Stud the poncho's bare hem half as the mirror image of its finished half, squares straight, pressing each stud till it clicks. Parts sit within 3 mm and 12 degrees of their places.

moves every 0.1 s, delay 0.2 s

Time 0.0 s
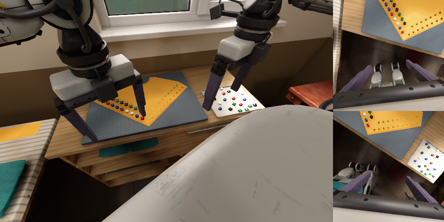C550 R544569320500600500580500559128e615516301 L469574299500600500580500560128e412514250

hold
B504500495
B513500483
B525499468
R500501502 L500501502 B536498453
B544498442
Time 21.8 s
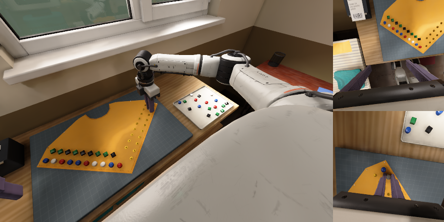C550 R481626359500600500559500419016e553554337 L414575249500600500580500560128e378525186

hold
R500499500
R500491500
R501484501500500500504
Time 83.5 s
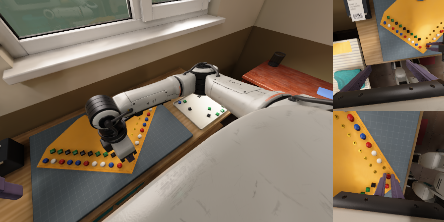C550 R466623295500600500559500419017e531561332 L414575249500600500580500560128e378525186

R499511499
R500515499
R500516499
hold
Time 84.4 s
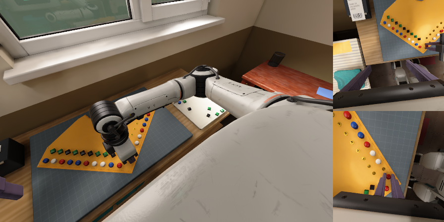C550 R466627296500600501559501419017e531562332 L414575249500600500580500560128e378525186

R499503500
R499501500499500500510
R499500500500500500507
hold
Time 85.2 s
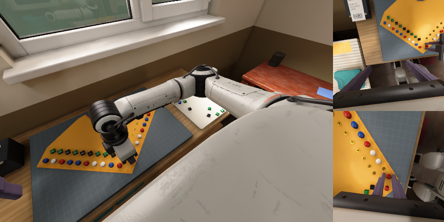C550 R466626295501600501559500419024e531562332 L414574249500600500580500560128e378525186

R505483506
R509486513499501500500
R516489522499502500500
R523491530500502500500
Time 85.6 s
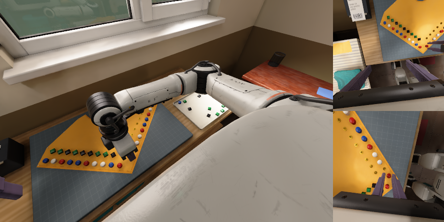C550 R468620298500600500559500419024e534559333 L414575249500600500580500560128e378525186

R528494536500502500500
R530497540500502500500
R531499541
R531500540500502499500
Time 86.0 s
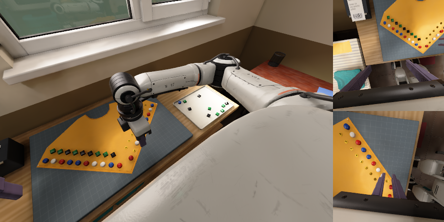C550 R478617311500600500556500417024e546556336 L414575249500600500580500560128e378525186

R531500541
R531500541501502500500
R531501541501502500500
R530500541500502500500
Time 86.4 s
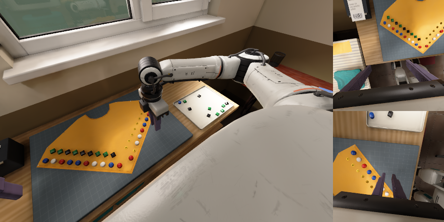C550 R492617329500600500554500416024e564553336 L414575249500600500580500560128e378525185

R530500541500502499500
R531501541500502499500
R531501541501502500500
R531501541501502500500
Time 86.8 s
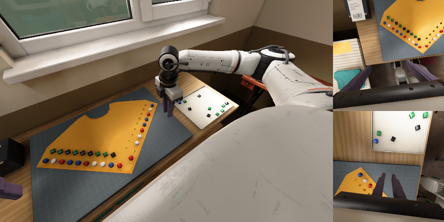C550 R505617347500600500552499414024e578550333 L414575249500600500580500560128e378525185

R531503541500502500500
R530505540500502500500
R527507536501502499500
R523509531501502499500
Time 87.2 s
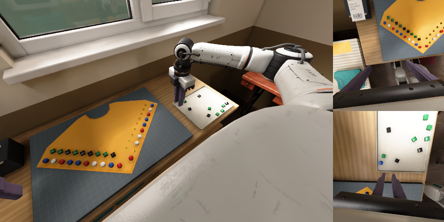C550 R521618367500600499549499413024e586548330 L414575249500600500580500560128e378525185

R517509523501502500500
R511508515
R506505508
hold
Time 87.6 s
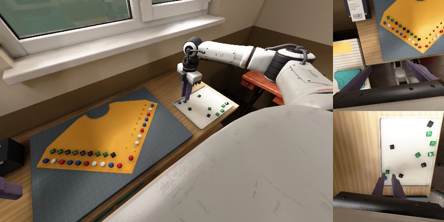C550 R529621376500600500547500412024e587548330 L414575249500600500580500560128e378525185

hold
hold
hold
R498509499500500500497
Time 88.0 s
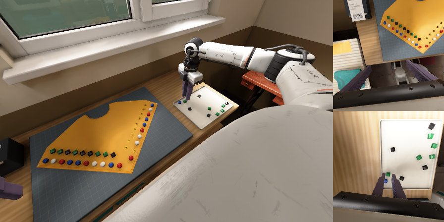C550 R529622378500600500547500412024e587548330 L414575249500600500580500560128e378525186

R497518499
R498519500
R499513500500499500500
R499507499
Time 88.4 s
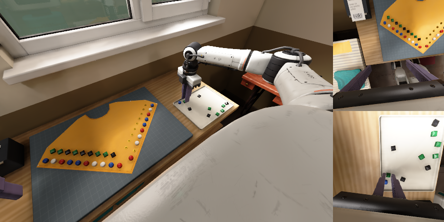C550 R529627377500600500547500412021e586550330 L414575249500600500580500560128e378525186

R500503500
hold
R500501500
R500500500500500500479
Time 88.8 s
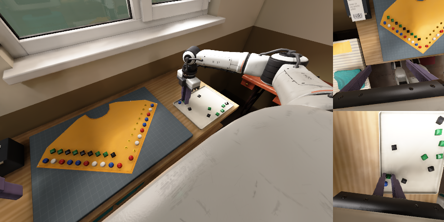C550 R529630377500600500548500412021e585551330 L414575249500600500580500560128e378525186

hold
hold
hold
hold
hold
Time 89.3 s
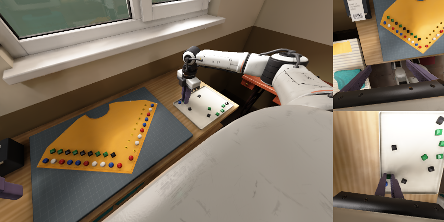C550 R529630377500600500548500412015e585551330 L414575249500600500580500560128e378525186

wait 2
R500492500e501493501
R499484500
R493479499
R486478497500499500500
R474478496500498500500
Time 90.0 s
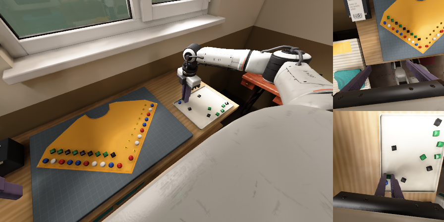C550 R528626378500600500548500412015e586549330 L414575249500600500580500560128e378525186

R464480494500497500500
R458486493500497499500
R454493493500497500500
R453498492500497500500
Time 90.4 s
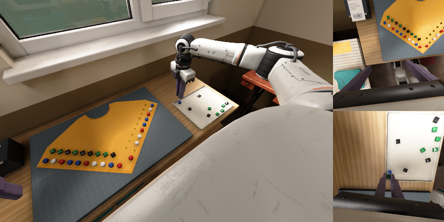C550 R518617376500600500550500413015e580548333 L414575249500600500580500560128e378525186

R453499492500497500500
R453500492500497500500
R453501492501496501500
R457502493501496501500
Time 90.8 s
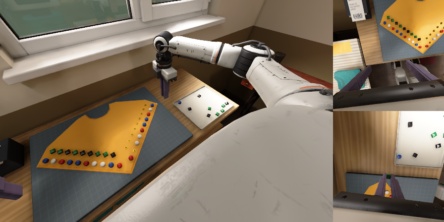C550 R495615372501600500554499416015e558549338 L414575249500600500580500560128e378525186

R464502494500497500500
R474503496500498500500
R483503497
R492502499500499501500
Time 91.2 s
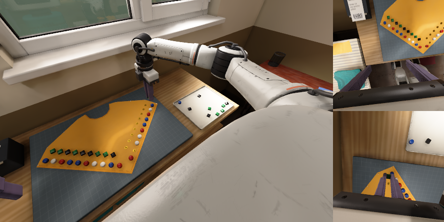C550 R477616369501600500559499419015e544550337 L414575249500600500580500560128e378525186

R498500500
hold
hold
R498512498
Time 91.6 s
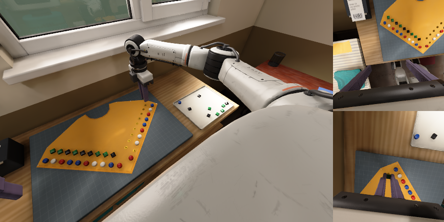C550 R474617369500600500559500420015e542550337 L414575249500600500580500560128e378525186

R495522497
R496521497
R499514499
R500511500
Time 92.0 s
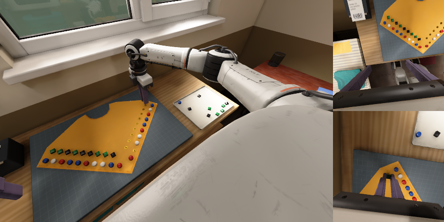C550 R473621368500600500559500420015e541552337 L414575249500600500580500560128e378525186

R500510500
R500511499
R501516499
R501517499
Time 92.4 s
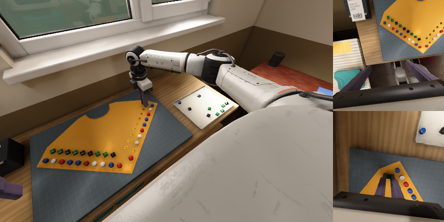C550 R473626368500600500559500420015e540554336 L414575249500600500580500560128e378525186

hold
hold
R500511499
R500506499
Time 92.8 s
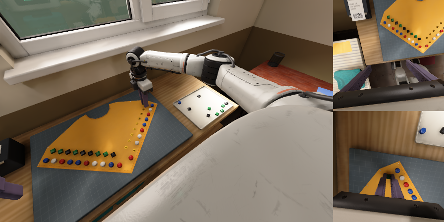C550 R473626369500600501559501419015e540554337 L414575250500600500580500560128e378525186

R500503500
R499501500500500500510
R499501500500500500507
hold
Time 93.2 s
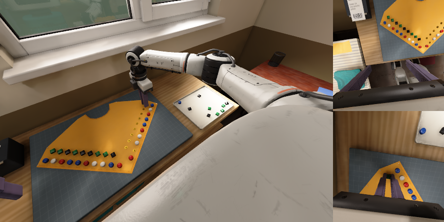C550 R473626368500600500559500420015e541554336 L414575249500600500580500560128e378525186

hold
hold
hold
R500498500
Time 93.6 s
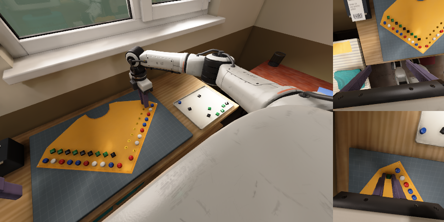C550 R473626368500600500559500420022e540554336 L414574249500600500580500560128e378525186

R500491500
R501484500500501500506
R503485501500505500500
R507491501500509500500
R512494502500514500500
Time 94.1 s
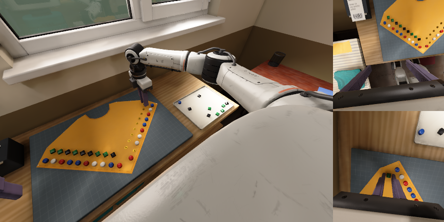C550 R473622368500600500558500419026e541552337 L414575249500600500580500560128e378525186

R516493502500517500500
R519493502500518500500
R521495503500518500500
R521497503499518500500
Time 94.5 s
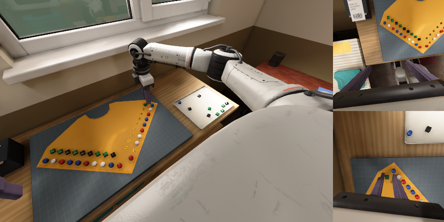C550 R479618369500600501539500408028e548551338 L414575249500600500580500560128e378525186

R521498503499519500500
R522499503500519500500
R522500503500518500500
R522500504500518500500
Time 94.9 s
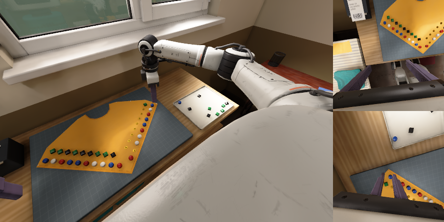C550 R488617370500600500511500401028e557551337 L414575249500600500580500560128e378525186

R521501504500518499500
R521501503500518499500
R522501503500518500500
R522501503499518500500
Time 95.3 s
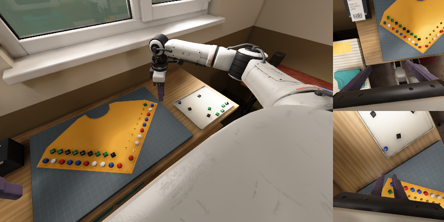C550 R497617372500600500487500401028e563551337 L414575249500600500580500560128e378525186

R521502503499518500500
R521503503500519500500
R522504503500519500500
R522504503500518500500
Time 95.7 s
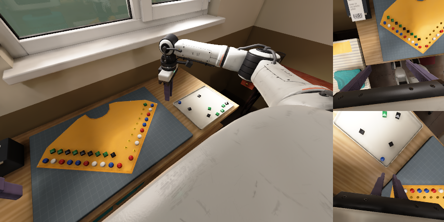C550 R506618373500600500460500408028e571551335 L414575249500600500580500560128e378525186

R521505503500518500500
R519506503500518500500
R516507503500517500500
R512506502500514500500
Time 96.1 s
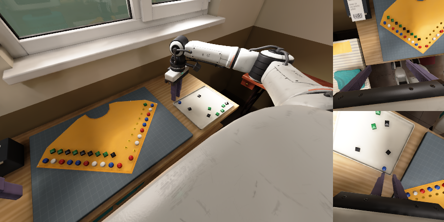C550 R517620374500600500433500426028e580551332 L414575249500600500580500560128e378525186

R508504501500511500500
R503502501500506500500
hold
R500500500
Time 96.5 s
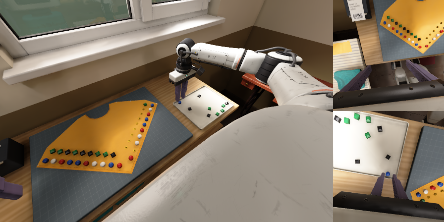C550 R521622375500600500421500439028e582551331 L414575249500600500580500560128e378525186

hold
hold
hold
R500510500
R501519499
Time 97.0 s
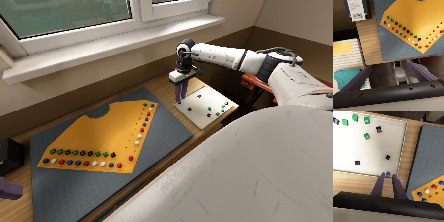C550 R521622375500600500420500441028e582551331 L414575249500600500580500560128e378525186

R500519499
R500512500
R500507500
R500504500
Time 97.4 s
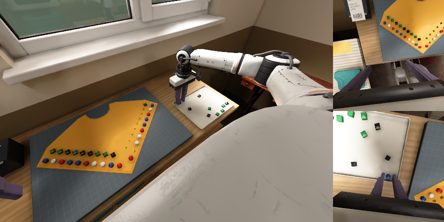C550 R521628375500600500420500440028e582553331 L414575249500600500580500560128e378525186

hold
hold
R500500500500500500472
hold
hold
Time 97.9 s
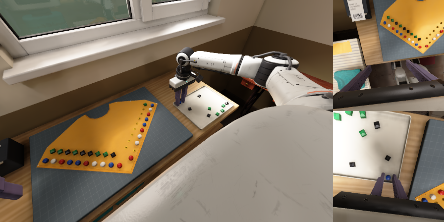C550 R522630375500600500420500440028e582553331 L414575249500600500580500560128e378525186

hold
hold
hold
R500492500
R499483499
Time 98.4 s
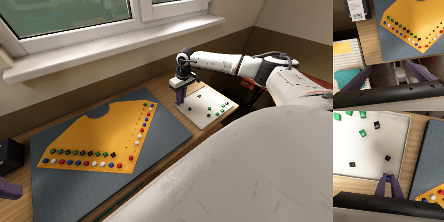C550 R522630375500600500420500440017e582553331 L414575249500600500580500560128e378525186

R496478495500501500500
R491477488500502500500
R485478478500503499500
R479481469499504499500
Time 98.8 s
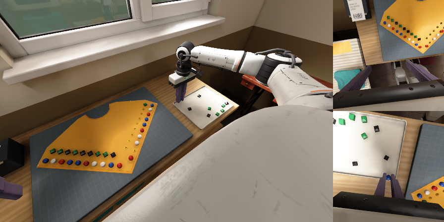C550 R520623373500600500419500441017e582552331 L414575249500600500580500560128e378525186

R474487463499504500500e491497504
R472493461499504500500
R471497459500503500500
R471499459500503500500
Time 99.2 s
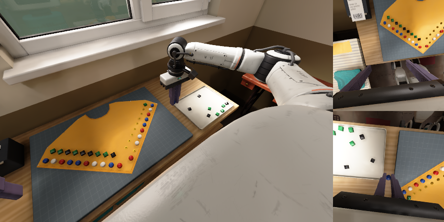C550 R510616359500600500416500446017e581550332 L414575249500600500580500560128e378525186

R472500459499504500500
R471500459499504501500
R471500459499504501500
R472501459499504500500
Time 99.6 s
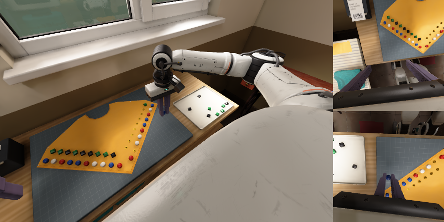C550 R498615341500600500413500451017e573553334 L414575249500600500580500560128e378525186

R471501459500504500500
R471500459500503500500
R471500459500503500500e462505500
R472501460499504500500
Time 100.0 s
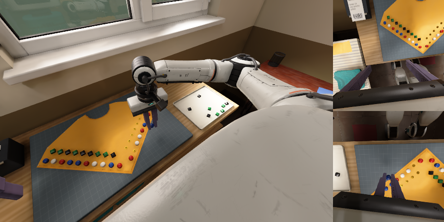C550 R483616321500600500410500456017e556558336 L414575249500600500580500560128e378525186

R475502463499504500500
R478502468500504501500
R484503477500503501500
R490503486500502500500
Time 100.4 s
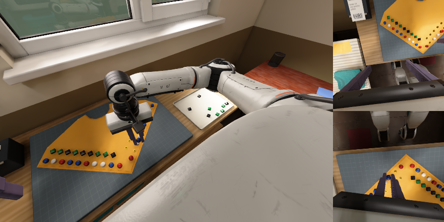C550 R472616305500600500408500462017e540560334 L414575249500600500580500560128e378525186

R495501493
R498500498
hold
hold
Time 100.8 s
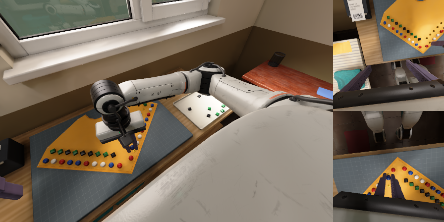C550 R469617301500600500407501463017e535561333 L414575249500600500580500560128e378525186

R500512503
R499522504
R499521503
R499514502500500501500
R500511500
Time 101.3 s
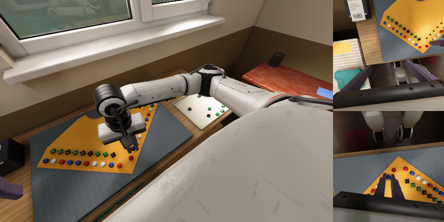C550 R469622302501600500407501463017e536563333 L414575249500600500580500560128e378525186

R501510500
R500510500
R500515500
R501515500
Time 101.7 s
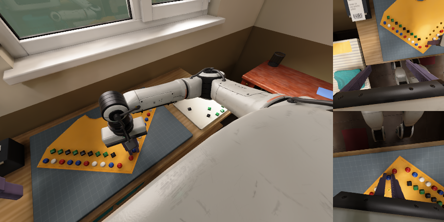C550 R468626303500600500407500463017e537565332 L414575249500600500580500560128e378525186

hold
hold
hold
R500510500
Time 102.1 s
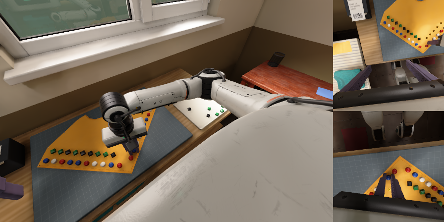C550 R468627303499600501407500463017e537565332 L414575249500600500580500560128e378525186

R500506500
R499503500
R499501500499500500510
R499501500500500500507
hold
